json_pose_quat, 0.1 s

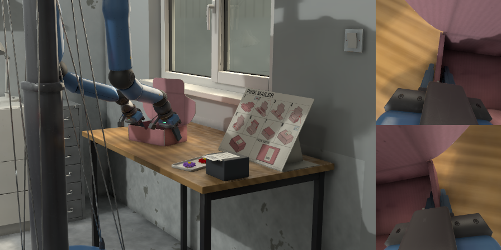R 493 -114 792, 51 0 -86, 5 -100 3, 13. L 477 109 789, 57 6 -82, 3 -100 -6, 24. Base. Camera -1270 -1868 1312, 71 68 -18, 69 -72 0
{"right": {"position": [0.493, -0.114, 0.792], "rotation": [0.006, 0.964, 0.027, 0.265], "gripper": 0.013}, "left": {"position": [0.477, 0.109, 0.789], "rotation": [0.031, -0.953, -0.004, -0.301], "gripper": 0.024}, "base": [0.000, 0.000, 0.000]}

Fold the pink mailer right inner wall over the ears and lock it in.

{"right": {"position": [0.495, -0.116, 0.789], "rotation": [0.022, 0.963, 0.022, 0.267], "gripper": 0.000}, "left": {"position": [0.477, 0.111, 0.785], "rotation": [0.032, -0.952, -0.005, -0.305]}, "base": [0.000, 0.000, 0.001]}
